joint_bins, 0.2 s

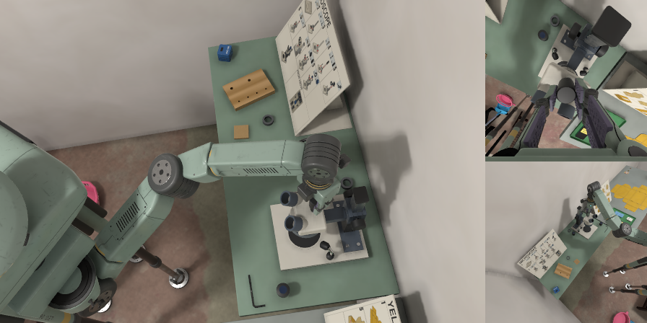R joints -81 113 76 55 78 113 -50, 605 466 294, 1 1 -100, 94 -33 1, 30. Torso joints 599. Base. Camera 730 127 1295, -30 30 -90, 84 54 -10

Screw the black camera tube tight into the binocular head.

127 127 128 131 128 127 126 42 128 128 128 128
